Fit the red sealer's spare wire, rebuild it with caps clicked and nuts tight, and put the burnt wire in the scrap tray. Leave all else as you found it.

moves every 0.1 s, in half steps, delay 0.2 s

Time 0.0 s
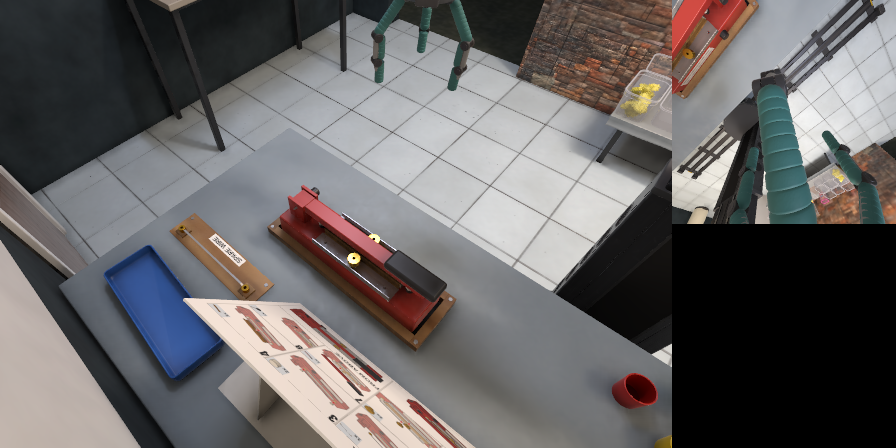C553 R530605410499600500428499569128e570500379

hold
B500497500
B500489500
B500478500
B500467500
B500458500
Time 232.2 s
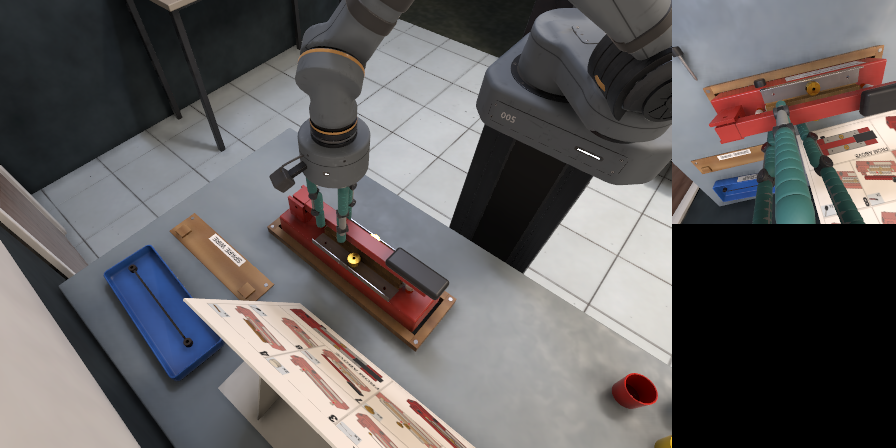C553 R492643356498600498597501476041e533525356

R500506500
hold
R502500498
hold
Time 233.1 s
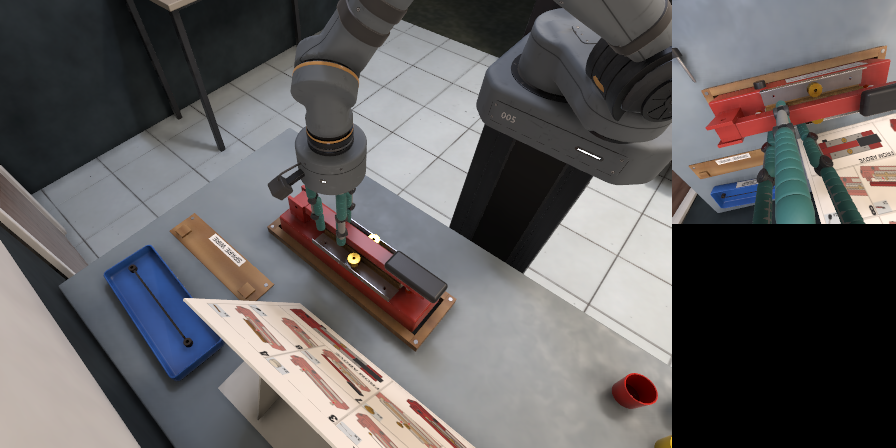C553 R492645355500600499597500476045e531527355

hold
hold
R500490500
R500474500
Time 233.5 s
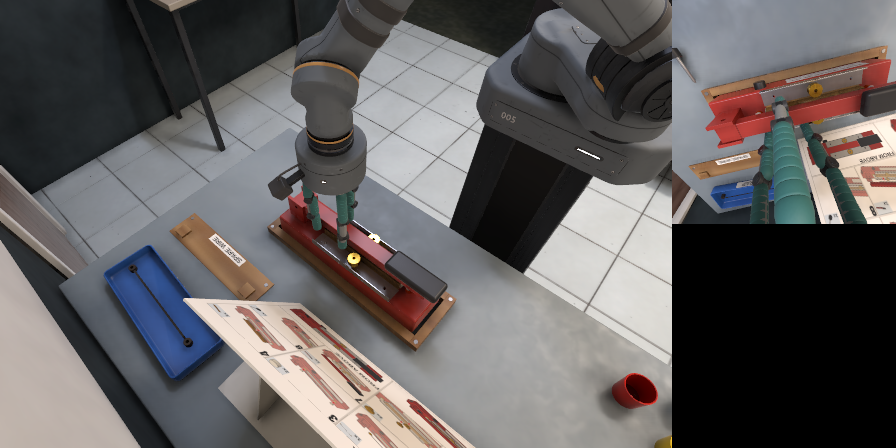C553 R492645356500600499597500476055e531527356

R499462510
R497458528502498498500
R496468554502500496476
R496486578502500496500
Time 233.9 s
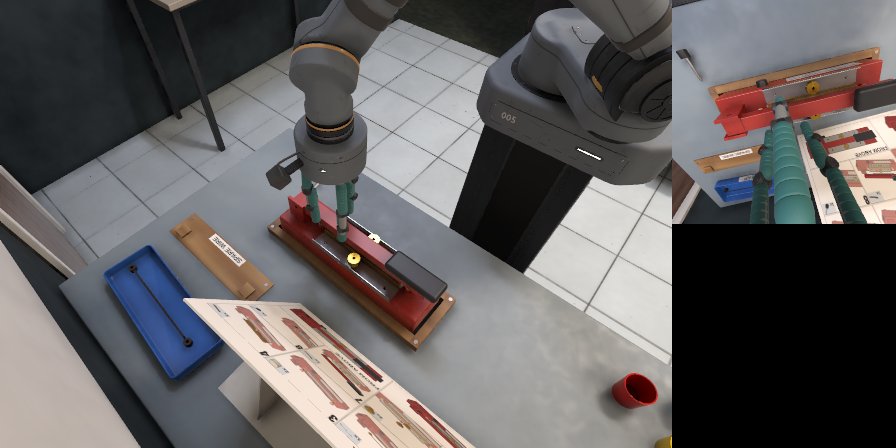C553 R492639357500600499597500476055e533524356

R494506600504500496500
R493520610505500494500
R494530612507500495500
R492536612507500495500
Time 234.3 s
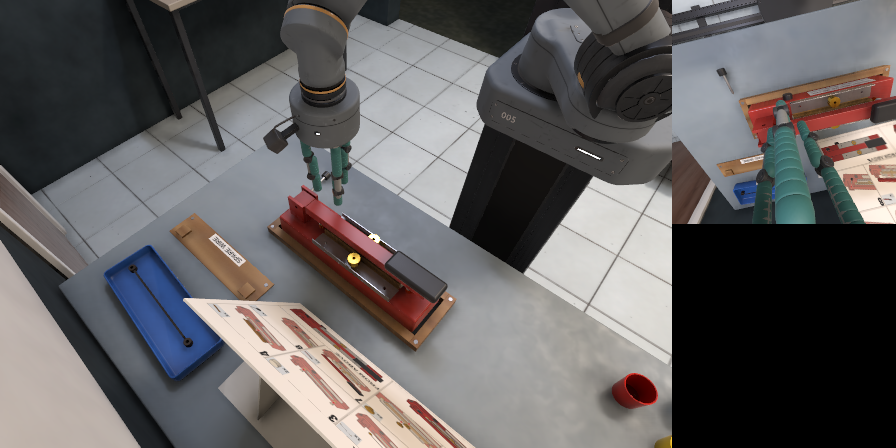C553 R490637375502600502597498477039e532522364

R495544608507500495500
R495552602507500495500
R495558584506500497500
R496558562506500499500
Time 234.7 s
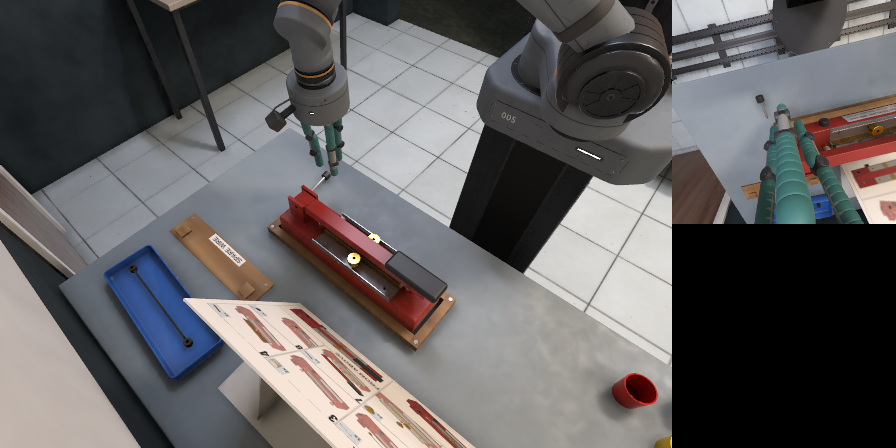C553 R489647402508600506597494476031e520530381

R496552538
R498538516504498500500
R500524504
R500510500502500500500
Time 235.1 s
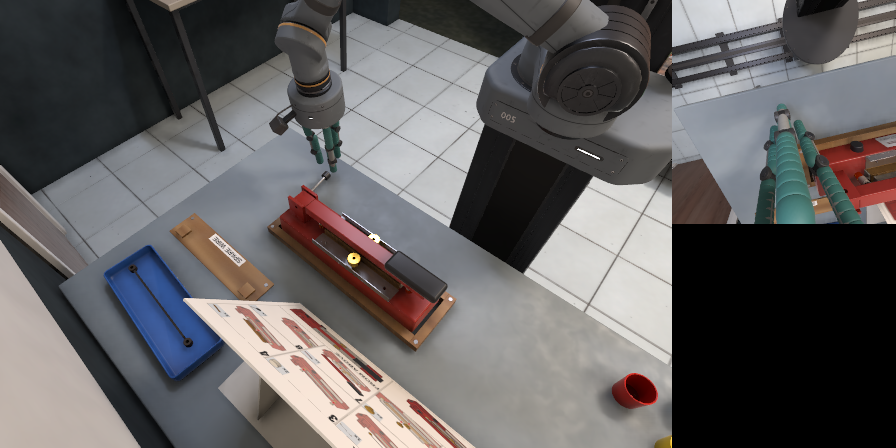C553 R489658411509599509597493476031e515538387

hold
hold
hold
R498506500500498500500
R498514500
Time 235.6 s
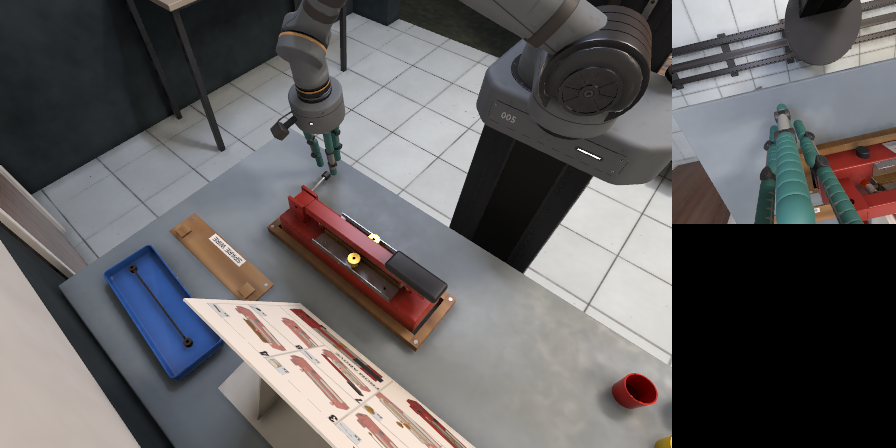C553 R489660411509599510597493476031e514540387

R498520500500498500500
R498520500
R500516500
R500512500
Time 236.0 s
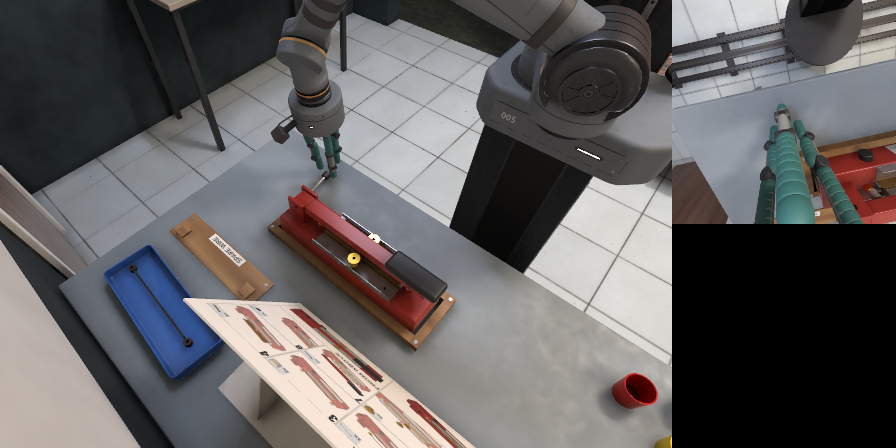C553 R489662411509599510597493478031e513542388

R500506500
R500502500500500500494
R498502498
R496502496500500500481
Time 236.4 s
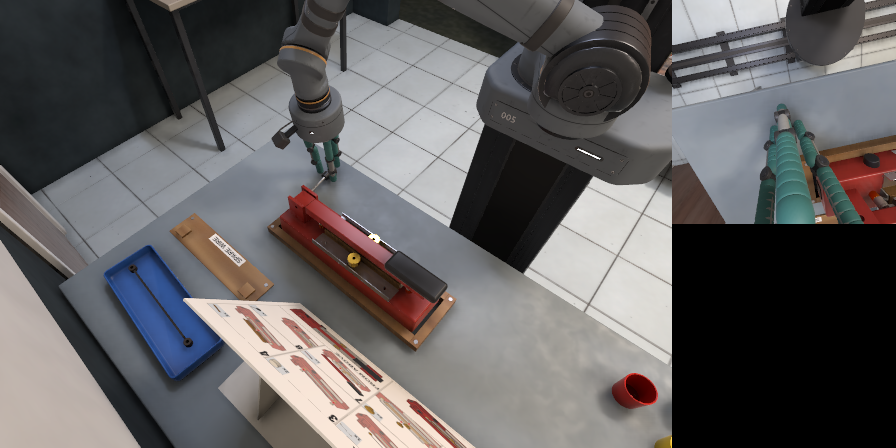C553 R488665411509599510597493478031e512544388

hold
hold
hold
hold
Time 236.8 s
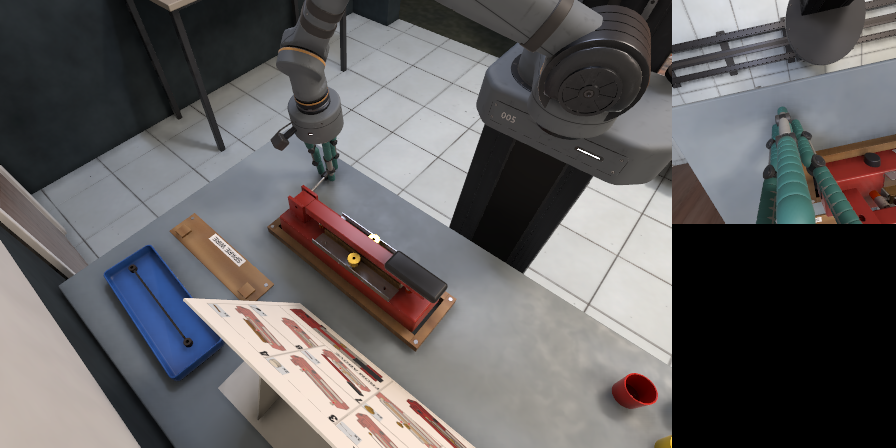C553 R488665411509599510597493478021e512544388

hold
R500496498
R503482492
R508466481498500502500
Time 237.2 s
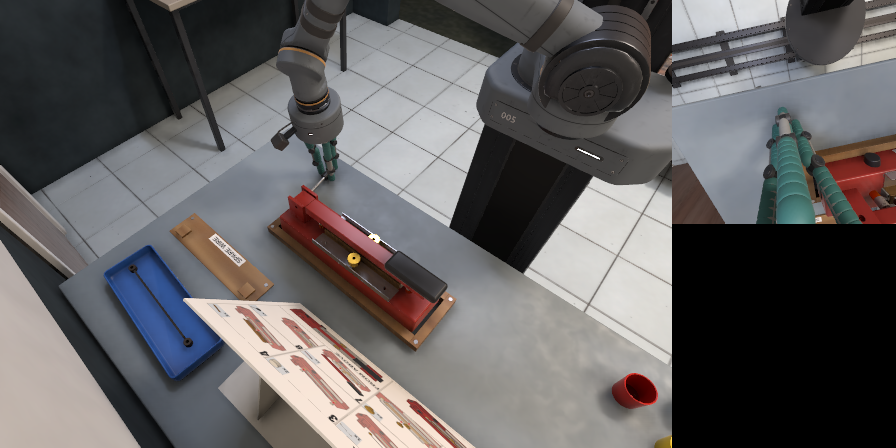C553 R488665411509599510597493478020e512544388

R517444455493500505500
R525430432491502507500
R528432426489504509500
R521444432489504509500
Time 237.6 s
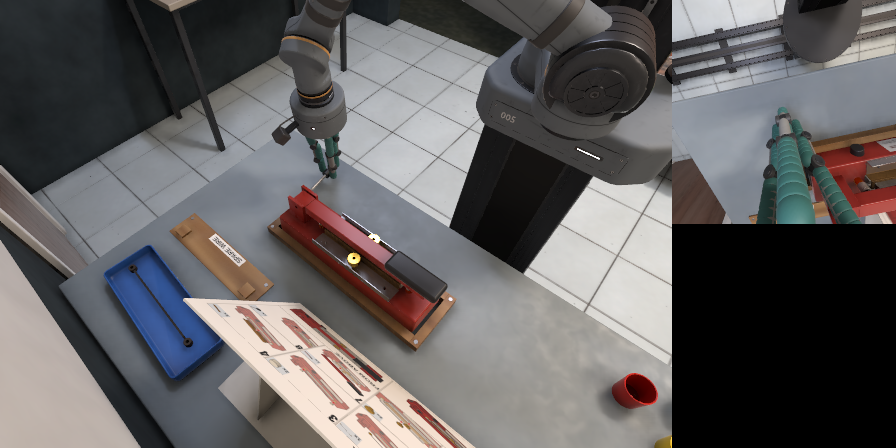C553 R490658406507599508597495478020e517537384

R507462450489502505500
R497480468e518488484
R494494483496500500500
R499500494
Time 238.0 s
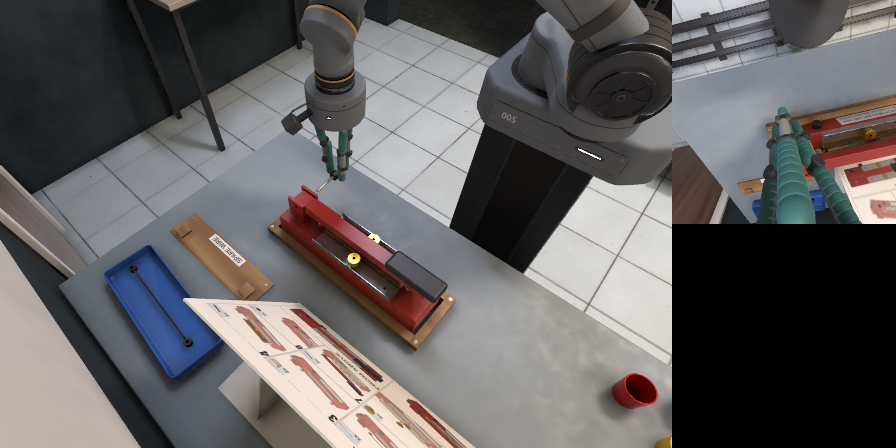C553 R494646392500600502597500476020e528526377

hold
hold
hold
R500500500500504500500
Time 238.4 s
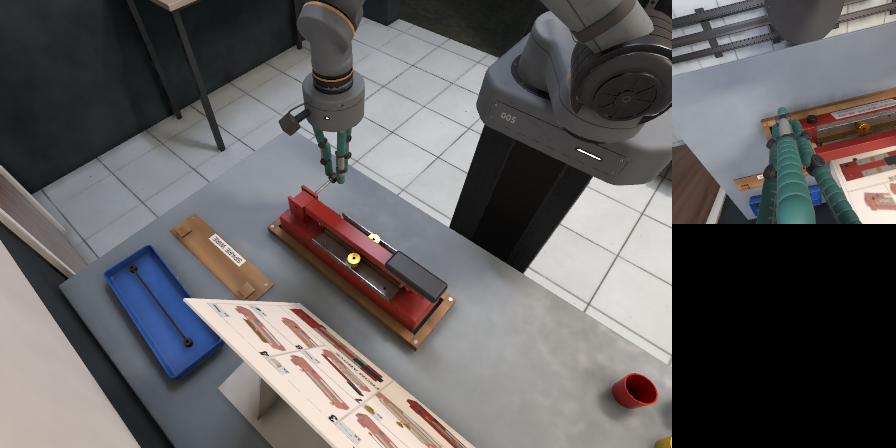C553 R493645390500600500597500476020e528526376

R500498500500506500500
R498498498
R495500493
R493502491
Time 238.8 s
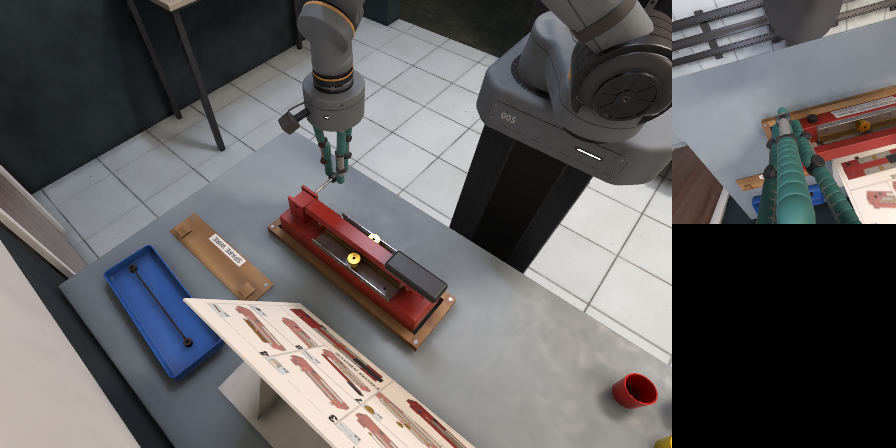C553 R493645390500600500596500473020e529526376

R491500491
R491500491
R491500491
R493500491
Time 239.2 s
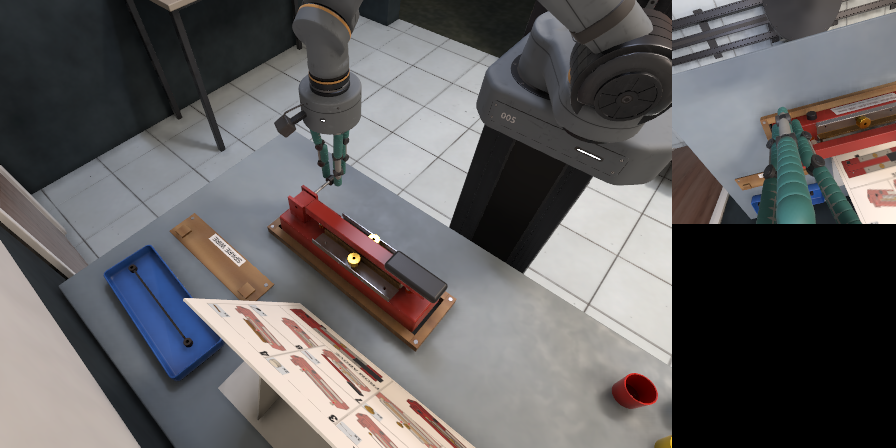C553 R491645388500600500596500473020e528526375

R493500491
R493500491
R493500491
R493500491
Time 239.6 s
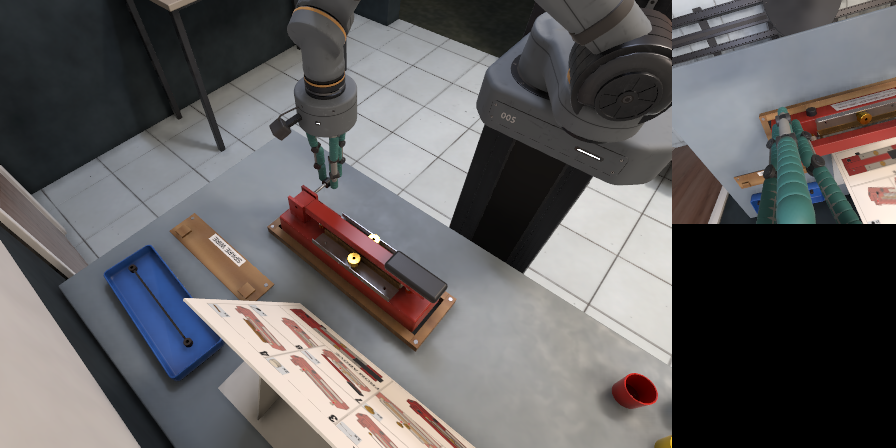C553 R490645386500600500596500473020e527527374

R493500491
R491500491
R491500491
R493500491
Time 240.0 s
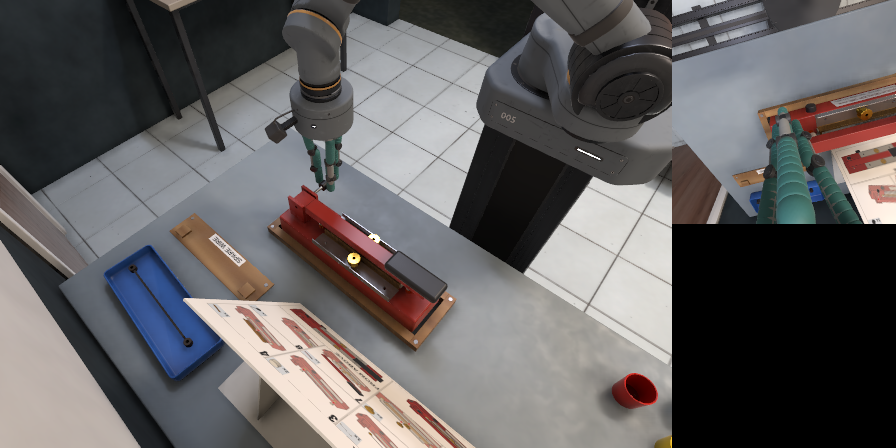C553 R488645385500600500596500473020e526527373

R493500491
R493500491
R493500491
R493500491
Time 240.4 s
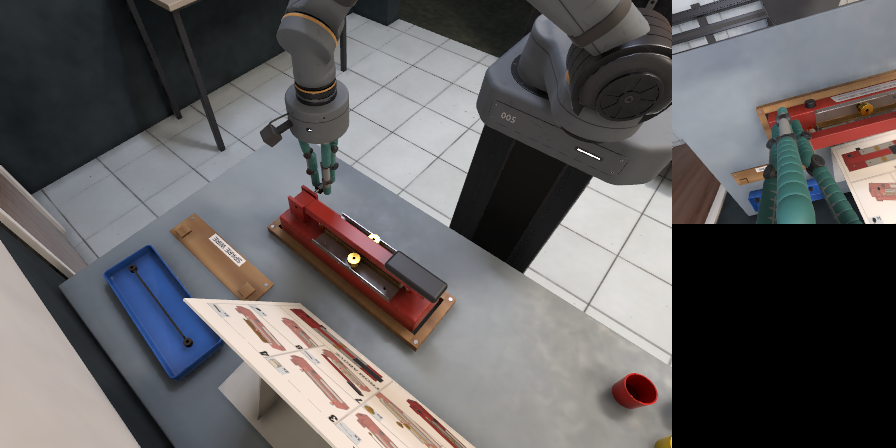C553 R486645383500600500596500473020e525528372

R491500491
R493500491
R493500491
R493500491
